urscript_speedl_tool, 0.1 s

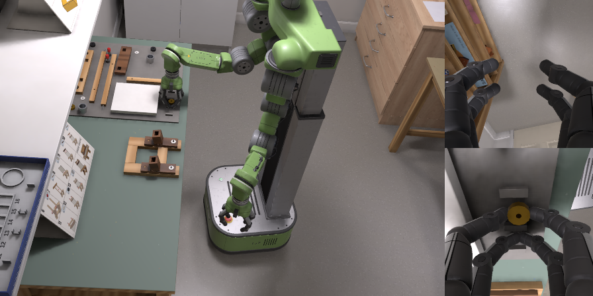R -78 1552 1585, 0 99 -14, 100 0 0, 21, tips 19 -18 146, 18 19 146, -18 6 146, -18 -5 146. L 202 1539 969, 1 100 0, 94 -1 -33, 50, tips 18 33 146, 18 -33 147, -18 -33 147, -18 33 147. Base. Camera 1579, 7 76 65, 100 -10 0

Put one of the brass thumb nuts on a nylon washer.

speedl(in_tool([-0.048, 0.004, -0.121, 0.01, 0.05, -0.13]), a=5) # right
rq_move(243) # right
set_thumb([0.000, 0.000, 0.000]) # right
set_index([0.000, 0.000, 0.000]) # right
set_middle([0.000, 0.000, 0.000]) # right
set_ring([0.000, 0.000, 0.000]) # right
speedl(in_tool([0.000, 0.000, 0.000, 0.00, 0.00, 0.00]), a=5) # left
rq_move(153) # left
set_thumb([0.000, 0.000, 0.000]) # left
set_index([0.000, 0.000, 0.000]) # left
set_middle([0.000, 0.000, 0.000]) # left
set_ring([0.000, 0.000, 0.000]) # left
set_base([0.000, 0.000, 0.00])
